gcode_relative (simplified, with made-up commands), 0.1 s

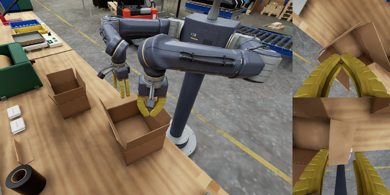R 628 -190 194, 0 0 -100, -38 -92 0, 73. L 724 59 284, 4 -1 -100, 61 -79 3, 0. Camera 1030 255 696, -60 -42 -68, -60 80 4

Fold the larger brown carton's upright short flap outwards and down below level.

T1 G91 G1 X1.3 Y0.4 Z-4.7 A0.0 B0.5 C-0.2 S72.1
T2 G91 G1 X5.6 Y-1.3 Z-4.7 A-0.4 B0.0 C0.8 S0.3
